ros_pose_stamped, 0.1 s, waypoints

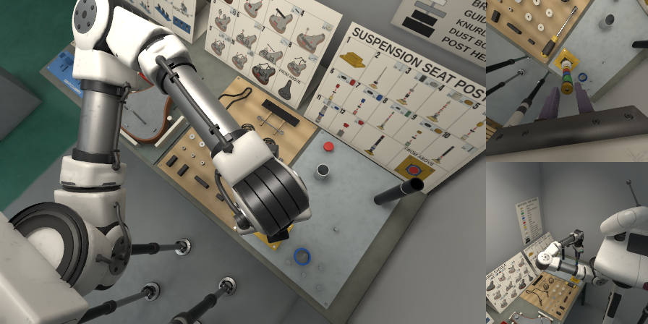R 468 -206 278, 1 -1 -100, 76 -65 1, 29. Base. Camera 423 -232 790, 19 26 -95, 60 -80 -9
pose: {position: {x: 0.4684, y: -0.2059, z: 0.2781}, orientation: {x: 0.908, y: 0.418, z: 0.001, w: 0.005}}
gripper: {position: 0.0294}
base: {forward: 0.0000, left: 0.0000, turn_left: 0.000}

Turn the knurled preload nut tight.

pose: {position: {x: 0.4682, y: -0.2054, z: 0.2776}, orientation: {x: 0.634, y: 0.773, z: 0.000, w: 0.005}}
base: {forward: 0.0003, left: 0.0000, turn_left: 0.000}
